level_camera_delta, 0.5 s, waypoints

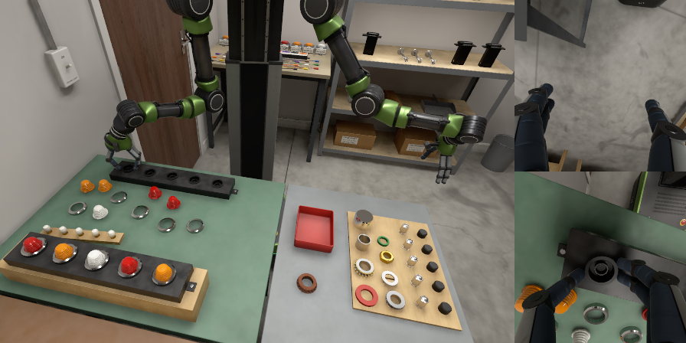R -490 714 858, 0 100 0, 98 0 20, 45, tips 0 -31 146, 12 31 146, -12 31 147. L 726 703 877, 0 100 0, -1 0 100, 126, tips 0 75 145, 12 -74 147, -12 -74 147. Camera 761, 2 65 76, 100 -3 0

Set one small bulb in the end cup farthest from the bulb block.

R513472425500481500504t500497500i500502500m500502500 L500499500500500500500
